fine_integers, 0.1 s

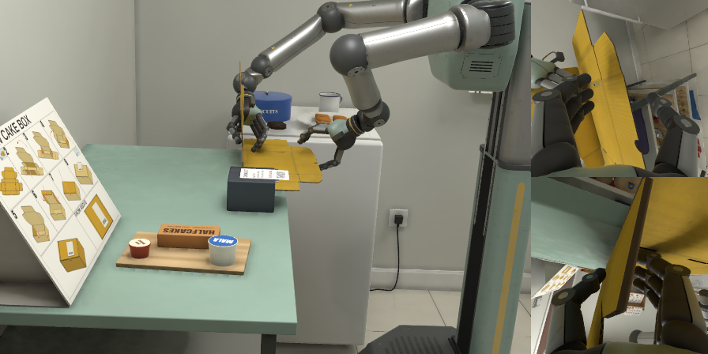R 641 -82 40, -7 80 -60, -94 -25 -23, 39, tips 0 -29 145, 23 27 146, 0 28 147, -23 28 147. L 443 -84 13, 69 -37 -62, -54 29 -79, 80, tips 0 51 145, 23 -48 147, 0 -46 146, -23 -46 146. Base. Camera 637 1938 559, -3 -95 -30, -100 1 4
64107,-8183,4000,-19184,13027,7326,3933,0,-2940,14474,2303,2653,14584,0,2764,14671,-2303,2792,14707,44281,-8412,1296,-12692,21291,-10354,7983,0,5121,14488,2303,-4821,14653,0,-4632,14630,-2303,-4631,14631,0,0,0

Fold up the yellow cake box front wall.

64144,-8040,2039,-19214,13008,7026,3934,0,-2966,14450,2303,4041,15079,0,2782,14692,-2303,2829,14715,46322,-8065,1512,-12697,21349,-10238,7001,0,4583,14487,2303,-4323,14654,0,-4137,14631,-2303,-4136,14631,4,-5,-5
